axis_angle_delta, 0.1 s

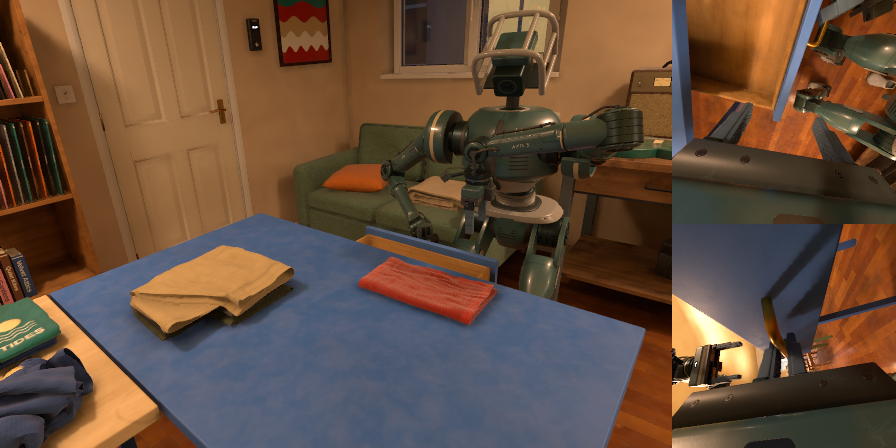R 287 -133 691, 78 63 -5, -6 0 -100, 10. L 340 25 849, -7 0 -100, -100 -2 7, 84. Base. Camera 1421 423 1311, -71 -59 -37, -62 78 -6

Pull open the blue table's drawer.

right position: -0.3 0.0 0.1; rotation: -0.28 0.65 0.71 0.7; gripper: 3.5
left position: -0.1 0.0 0.0; rotation: 0.12 -0.99 -0.02 0.1
base: 0.0 0.0 0.0
